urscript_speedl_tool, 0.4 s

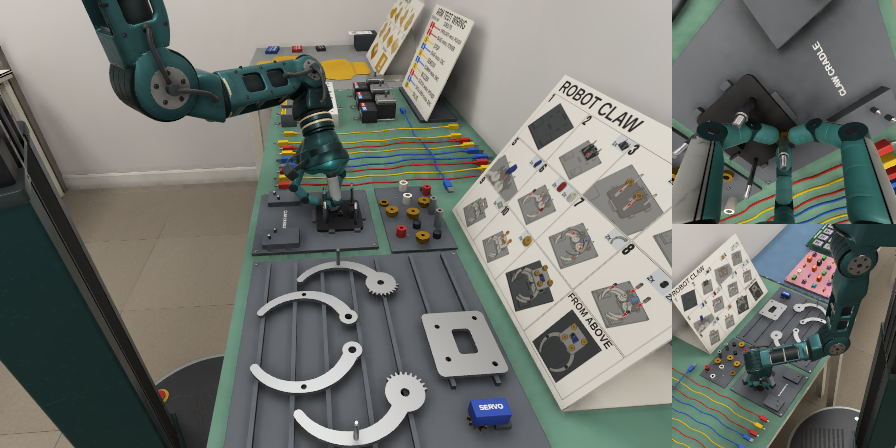R -32 433 668, 1 100 3, -43 -3 90, 14, tips 0 -16 136, 13 7 136, -14 8 136. Base. Camera 446, -1 58 81, 100 2 0

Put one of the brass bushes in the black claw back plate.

speedl(in_tool([0.000, 0.000, 0.008, 0.00, 0.00, 0.00]), a=5)
rq_move(254)
set_thumb([0.000, 0.000, 0.000])
set_index([0.000, 0.000, 0.000])
set_middle([0.000, 0.000, 0.000])
set_base([0.000, 0.000, 0.000])
